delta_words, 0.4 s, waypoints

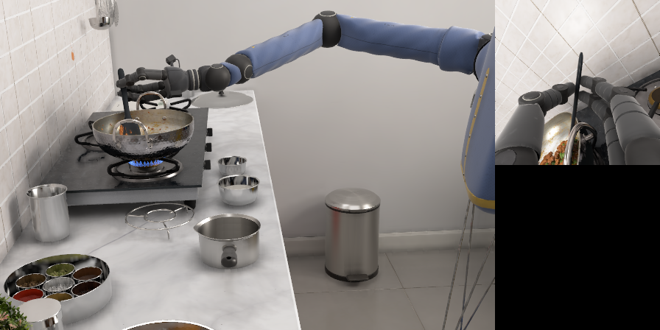R -355 382 1844, -97 1 -25, -17 71 68, 4, tips 0 -15 177, 15 12 178, -15 11 178. Base. Camera 658, -1 32 95, 100 4 0

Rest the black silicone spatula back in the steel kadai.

R near 1 tipaway 0 open 30t500482500i500517500m500519500 B500500500
